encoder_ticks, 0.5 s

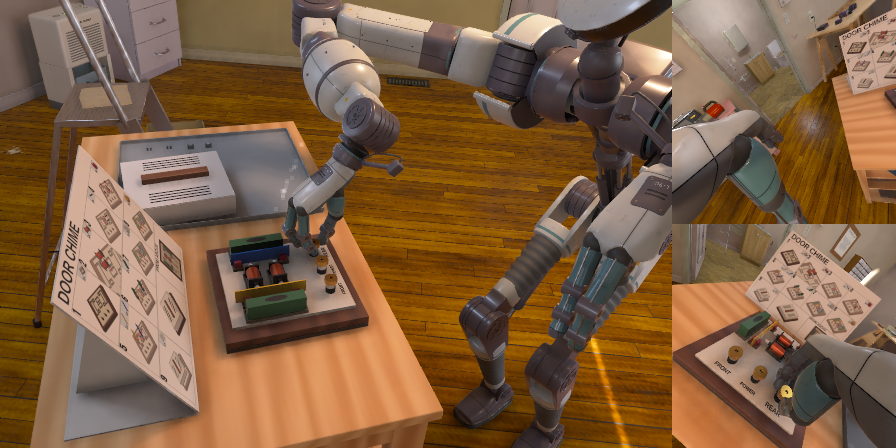R joints 136 64 -108 135 51 -80 91, 623 -232 64, -1 -1 -100, 97 -23 -1, 10, tips 14 42 152, 35 70 154, 7 76 155. L joints 129 70 -66 129 76 -94 61, 617 291 294, 0 0 -100, -100 -9 0, 119, tips 22 14 152, 30 -130 154, 6 -130 154. Torso joints 315. Base. Camera 1180 470 732, -54 -62 -57, -78 63 5
3594,2772,818,3589,2627,1140,3078,10,14,42,152,35,70,154,7,76,155,3511,2848,1302,3519,2910,980,2737,119,22,14,152,30,-130,154,6,-130,154,315,0,0,2048

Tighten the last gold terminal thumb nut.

3596,2769,819,3586,2632,1136,3078,24,17,33,152,35,80,154,7,84,154,3511,2848,1302,3519,2910,980,2737,119,22,14,152,30,-130,154,6,-130,154,315,0,0,2048
